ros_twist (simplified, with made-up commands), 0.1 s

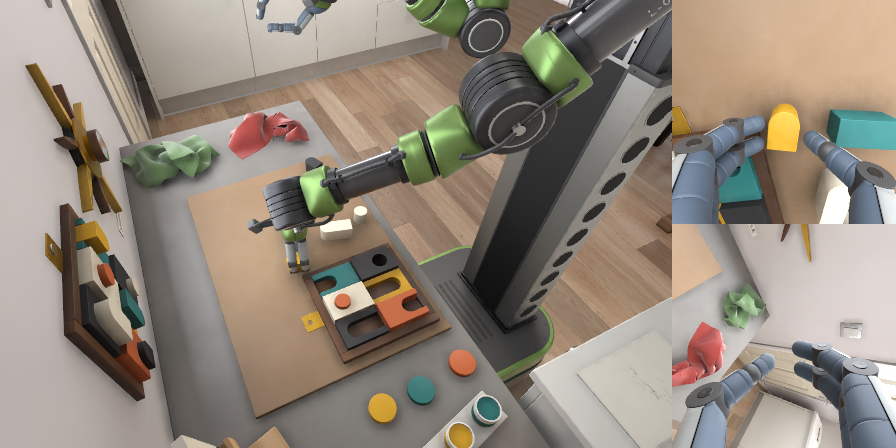R 456 -398 1162, 78 -37 -50, 45 -22 87, 17, tips 0 -17 145, 12 16 146, -12 17 147. L 559 -43 828, 0 3 -100, -27 -96 -2, 38, tips 0 28 145, 12 -27 146, -12 -27 147. Base. Camera 700 478 1542, -27 -60 -76, -91 42 -1

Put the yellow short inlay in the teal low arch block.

right_twist: {linear: {x: 0.000, y: 0.000, z: 0.000}, angular: {x: 0.00, y: 0.00, z: 0.00}}
right_gripper: {position: 0.017}
right_thumb: {thumb_x: 0.000, thumb_y: 0.000, thumb_z: 0.000}
right_index: {index_x: 0.000, index_y: 0.000, index_z: 0.000}
right_middle: {middle_x: 0.000, middle_y: 0.000, middle_z: 0.000}
left_twist: {linear: {x: 0.000, y: 0.000, z: 0.000}, angular: {x: 0.00, y: 0.00, z: 0.00}}
left_gripper: {position: 0.038}
left_thumb: {thumb_x: 0.000, thumb_y: 0.000, thumb_z: 0.000}
left_index: {index_x: 0.000, index_y: 0.000, index_z: 0.000}
left_middle: {middle_x: 0.000, middle_y: 0.000, middle_z: 0.000}
cmd_vel: {linear: {x: 0.000, y: 0.000}, angular: {z: 0.00}}
